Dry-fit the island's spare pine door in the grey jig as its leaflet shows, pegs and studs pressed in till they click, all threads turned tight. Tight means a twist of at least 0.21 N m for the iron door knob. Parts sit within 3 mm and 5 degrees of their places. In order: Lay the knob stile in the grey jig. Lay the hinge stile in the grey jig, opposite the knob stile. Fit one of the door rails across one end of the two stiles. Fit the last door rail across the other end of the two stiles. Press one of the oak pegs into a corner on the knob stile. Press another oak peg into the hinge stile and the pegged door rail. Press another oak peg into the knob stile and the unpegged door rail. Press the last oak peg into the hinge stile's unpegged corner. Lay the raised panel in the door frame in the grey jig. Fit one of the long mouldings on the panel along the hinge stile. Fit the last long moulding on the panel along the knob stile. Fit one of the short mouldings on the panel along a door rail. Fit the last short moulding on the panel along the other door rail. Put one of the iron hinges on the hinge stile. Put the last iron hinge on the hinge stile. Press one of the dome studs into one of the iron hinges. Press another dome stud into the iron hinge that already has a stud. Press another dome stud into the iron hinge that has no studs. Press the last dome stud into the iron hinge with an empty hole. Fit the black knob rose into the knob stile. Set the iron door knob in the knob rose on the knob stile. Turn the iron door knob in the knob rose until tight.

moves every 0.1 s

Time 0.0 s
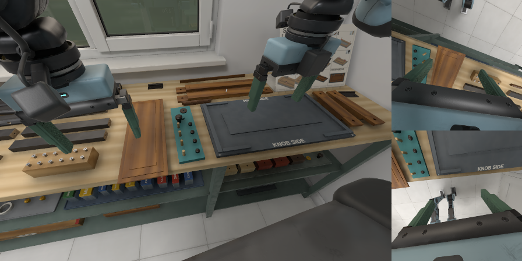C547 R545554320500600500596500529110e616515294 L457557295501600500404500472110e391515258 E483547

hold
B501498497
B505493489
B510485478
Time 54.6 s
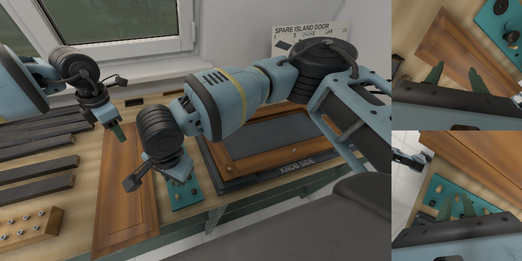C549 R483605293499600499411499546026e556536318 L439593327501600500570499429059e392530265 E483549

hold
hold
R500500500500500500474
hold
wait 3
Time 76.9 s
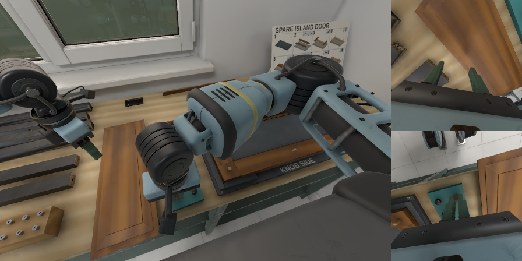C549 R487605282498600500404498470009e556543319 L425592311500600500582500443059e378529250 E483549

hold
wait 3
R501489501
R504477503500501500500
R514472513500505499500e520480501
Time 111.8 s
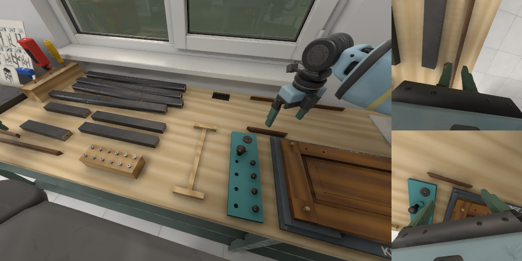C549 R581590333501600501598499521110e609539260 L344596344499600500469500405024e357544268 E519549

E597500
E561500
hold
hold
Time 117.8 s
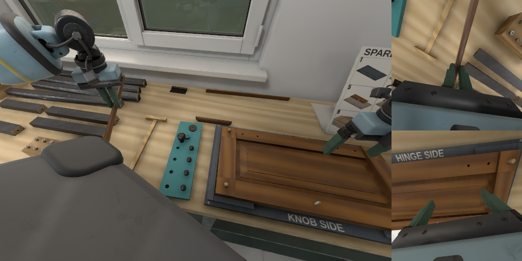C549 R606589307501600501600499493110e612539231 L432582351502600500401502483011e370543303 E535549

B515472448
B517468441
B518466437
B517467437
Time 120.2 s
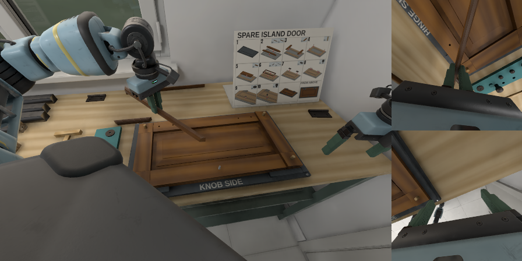C549 R606590307501600501600499494110e612539229 L471585347500600500439500421011e394539326 E534549

L558504496500468500500e547494526
L557506495500468499500e549495522
L558508495500468499500
L556511495500469500500
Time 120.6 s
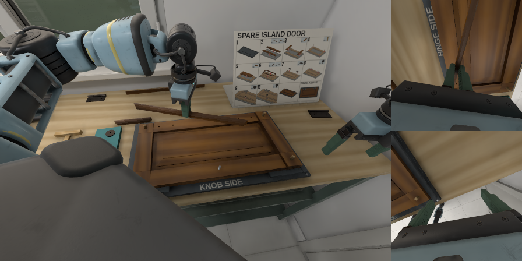C549 R606590307501600501600499494110e612539229 L493588345501600499476500403011e416536336 E534549

L550515496500473500500
L541517498501477499500
L526519499501484499500
L514519499500492499500
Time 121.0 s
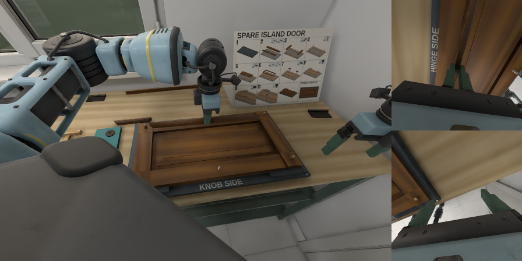C549 R606590307501600501600499494110e612539229 L511596343501600500511500401011e433539339 E534549

L506512500500497500500
L501504500500499500500
hold
hold
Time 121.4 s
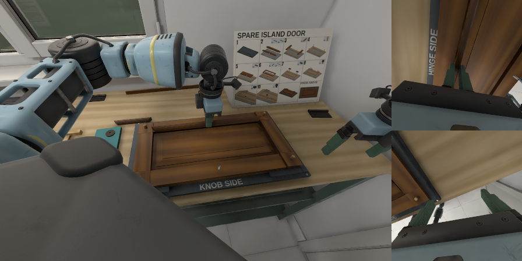C549 R606590307501600501600499494110e612539229 L512598343501600500513499401011e434540339 E534549

hold
L499501500
L498503500499500501500
L498505500499500502500
L499505500
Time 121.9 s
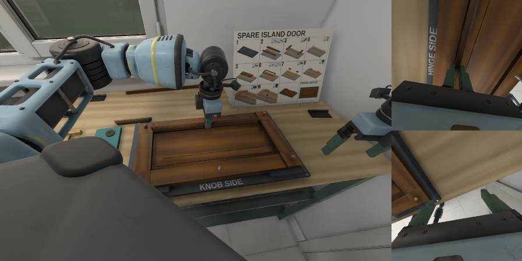C549 R606590307501600501600499494110e612539229 L511599343499600499513499401011e435541339 E534549

L500506500e500497500
L500505500e500498500
L502502500
L502501501
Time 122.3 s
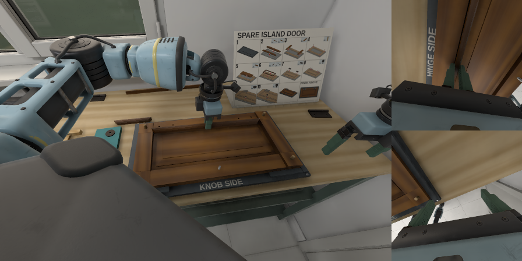C549 R606590307501600501600499494110e612539229 L512601343499600499513499401011e435541339 E534549

L502503501501500499500
L500504501501500498500
L499503501
hold
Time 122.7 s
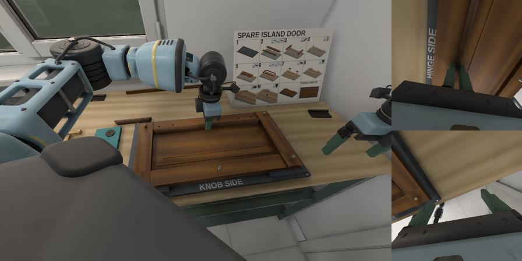C549 R606590307501600501600499494110e612539229 L512603344501600500513499401011e435541339 E534549

L501501500
L501502500
hold
hold
hold
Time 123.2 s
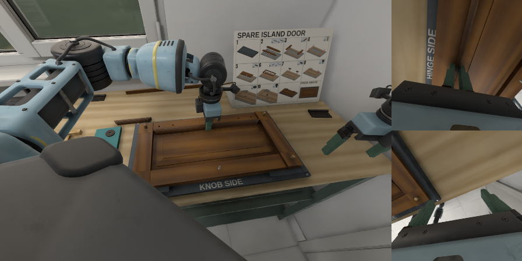C549 R606590307501600501600499494110e612539229 L512603344501600500513499401011e435542339 E534549

L500500499500500500510
L500500499500500500509
hold
hold
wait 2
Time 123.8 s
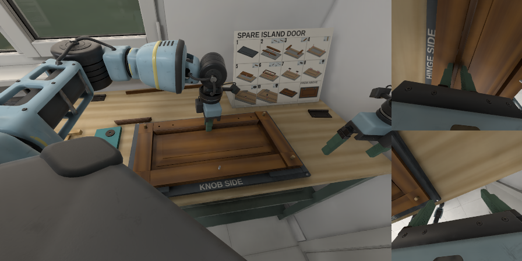C549 R606590307501600501600499494110e612539229 L512603343501600500513499401020e435541339 E534549

L497490505500497498500
L493481512501492495540
L485481525503483490540
L477488538505475486540
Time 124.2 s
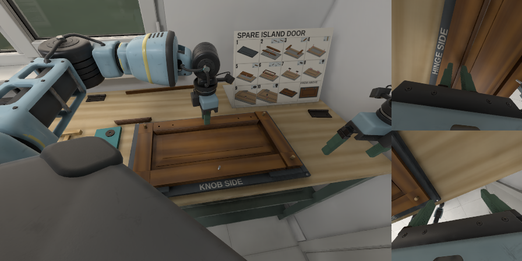C549 R606590307501600501600499494110e612539229 L509597349508600502525500403020e427540338 E534549

L469493550507469483540
L465496558511464481540
L463497561514462482540e456504484
L462497562517462484540e465503485
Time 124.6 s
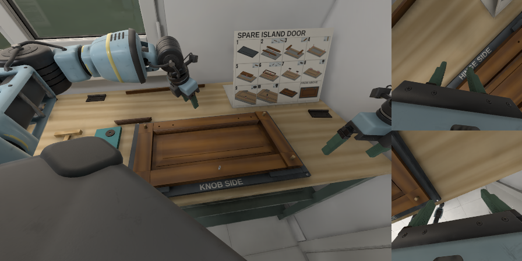C549 R606590307501600501600499494110e612539229 L495595373527593526570500428055e407542333 E534549

L460498563519463487535e475505488
L458499563520463490500
L458501561521463493500
L459503557522464495500
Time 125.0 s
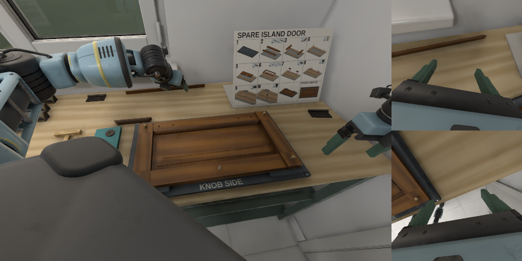C549 R606590307501600501600499494110e612539229 L478595399516576563597500475090e400545330 E534549

L464507548520470498500
L471511538516476500500e517509508
L481516525511483501500
L490516514506491501500
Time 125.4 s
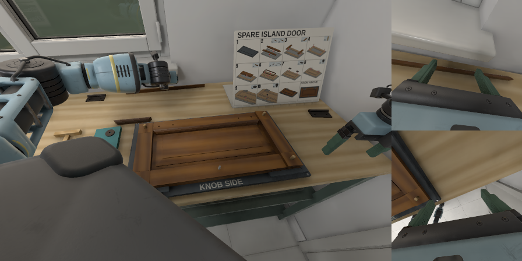C549 R606590307501600501600499494110e612539229 L465599416491560580599499511090e406549332 E534549

L496512505503496501500
hold
hold
hold
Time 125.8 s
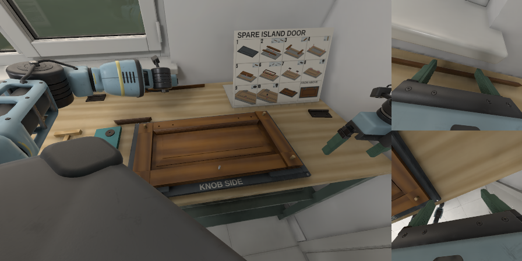C549 R606590307501600501600499494110e612538229 L464602417488557581599500515090e407551332 E534549

hold
L499505509499500500500
L498509517
L498513515
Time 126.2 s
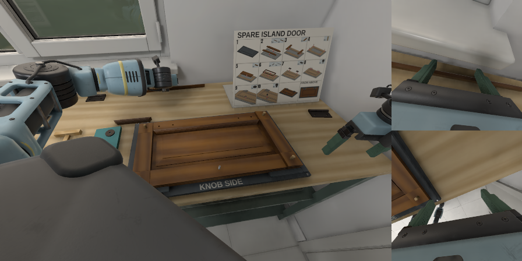C549 R606590307501600501600499494110e612538229 L463604422488558580599500515090e410552333 E534549

L500513507
L500508500
L501502496
L501500492
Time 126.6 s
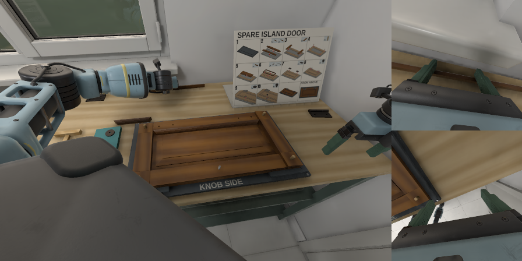C549 R606590307501600501600499494110e612538229 L463607422488558580599500515090e411553333 E534549

L502500489
L502500486
L503501484
L503501482
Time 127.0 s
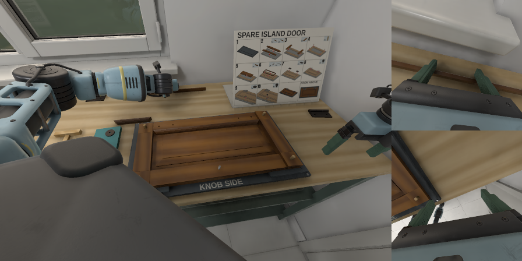C549 R606590307501600501600499494110e612539229 L465607416488558581599500515090e408553333 E534549

L503501482
L503501483
L503501483
L503501482
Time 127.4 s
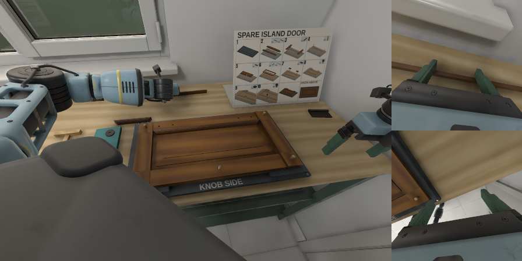C549 R606590307501600501600499494110e612539229 L466607408488558581599500515090e406553332 E534549

L503500483
L502500490
hold
hold
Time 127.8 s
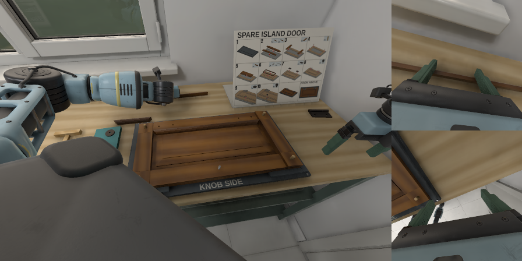C549 R606590307501600501600499494110e612539229 L466607404488558580599500515090e405553331 E534549

L501491499498503500500e496492499
L502483498496506500460
L503483495492513499460
L505491491487521499460
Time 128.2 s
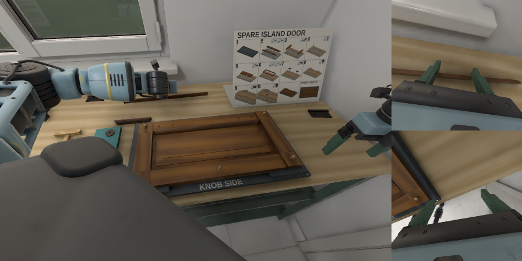C549 R606590307501600501600499494110e612539229 L467602403499565576600500501066e401550329 E534549

L505496489483528501460
L506499486480531503465e484487491
L506500485481532505500e490487494
L505501485482532507500
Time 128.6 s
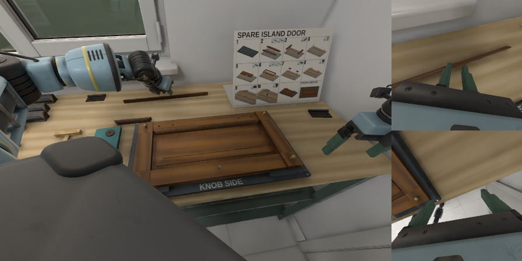C549 R606590307501600501600499494110e612539229 L470601397523583550590501457024e394545326 E534549

L502502485482533509500
L502502484482535512500
L501501485484536514500
L500501487486536516500
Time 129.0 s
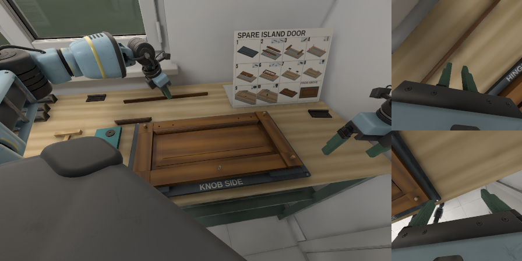C549 R606590307501600501600499494110e612539229 L470602391523596516558499418024e399543329 E534549

L497502492489534517500
L496502499492531517500
L495503508495524514500
L495503518497517511500
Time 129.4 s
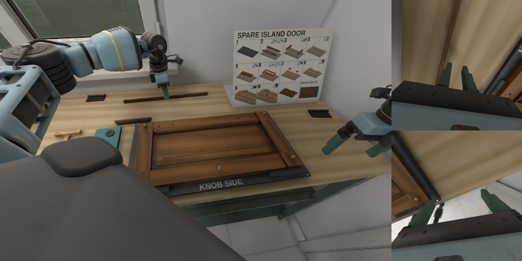C549 R606590307501600501600499494110e612539229 L468603391506600500524499403024e412542335 E534549

L495503522499510506500
L496503521
L497502515
L499501506
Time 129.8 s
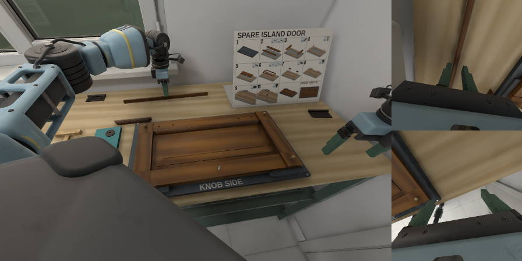C549 R606590307501600501600499494110e612539229 L467604399501600499515499401024e421543337 E534549

hold
hold
hold
L500508501500500501500
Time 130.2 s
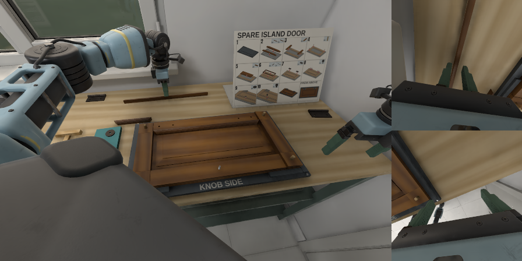C549 R606590307501600501600499494110e612539229 L467604399501600499515499401024e421543337 E534549

L500514502e505501501
L500516501e504501501
L500511501e501503500
L499507500
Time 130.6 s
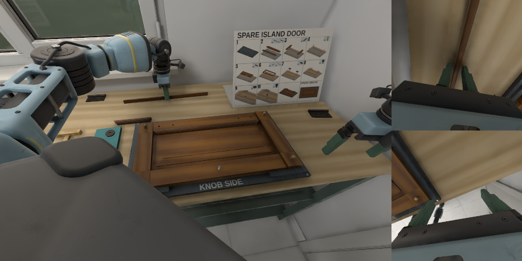C549 R606590307501600501600499494110e612538229 L467610400500600499515499401024e423544338 E534549

hold
L500499500501500500476
hold
hold
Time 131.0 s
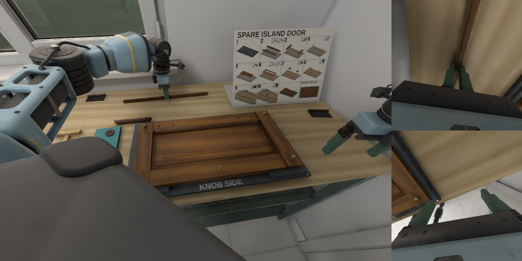C549 R606590307501600501600499494110e612538229 L466610400500600500515500401011e422544337 E534549

hold
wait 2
R490501507500499500460
R479503514500497500460
R469504521500495500460
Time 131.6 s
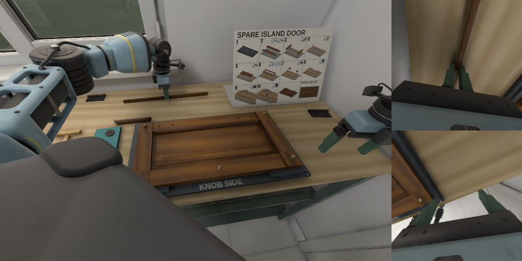C549 R601590310501600501600499496092e610539233 L466610400499600500515500401011e422544337 E534549

R464505524500495500460
R458506528500494500460e473501529
R455507530500493500460e467500533
R455507530500493500460e464502532
